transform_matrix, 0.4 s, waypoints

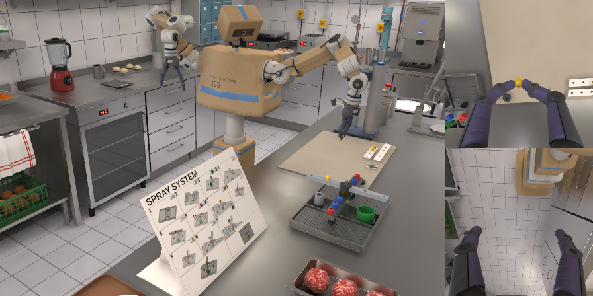R 288 -193 289, 0 0 -100, 0 100 0, 126, tips 0 -74 146, 0 74 147. L 164 642 178, 0 -13 -99, -100 2 0, 8, tips 0 12 145, 0 -13 146. Base. Camera 1703 1075 774, -76 -52 -40, -57 82 1
right matrix: -1.000 0.001 -0.002 0.288 0.001 1.000 0.000 -0.193 0.002 0.000 -1.000 0.289; gripper: 0.126; thumb: 0.000 -0.074 0.146; index: 0.000 0.074 0.147
left matrix: -0.023 -1.000 -0.005 0.164 -0.991 0.024 -0.131 0.642 0.131 0.002 -0.991 0.178; gripper: 0.008; thumb: 0.000 0.012 0.145; index: 0.000 -0.013 0.146
base: 0.000 0.000 0.000

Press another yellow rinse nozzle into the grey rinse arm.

right matrix: -1.000 0.001 -0.001 0.288 0.001 1.000 0.000 -0.192 0.001 0.000 -1.000 0.289
left matrix: -0.023 -1.000 -0.005 0.164 -0.991 0.023 -0.131 0.642 0.131 0.002 -0.991 0.177; gripper: 0.000; thumb: 0.000 -0.008 0.135; index: 0.000 0.016 0.129
base: 0.073 0.001 0.002
